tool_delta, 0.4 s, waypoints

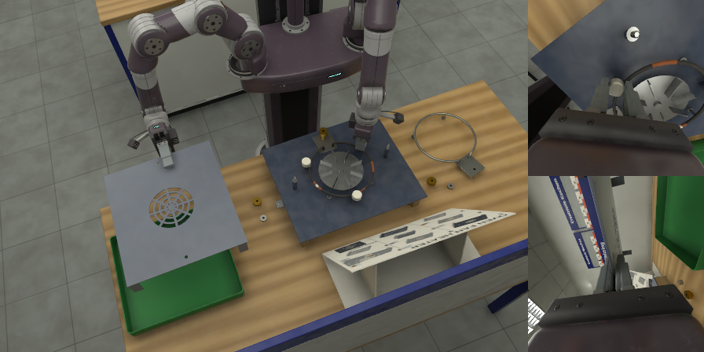R -341 1059 671, 33 -6 -94, 2 100 -5, 8. L 217 1168 797, 0 100 1, -34 1 -94, 27. Base. Camera 1277, -6 86 51, 100 7 0

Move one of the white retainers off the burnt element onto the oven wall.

R500498500503500500492 L504503486500500500474 B500500500
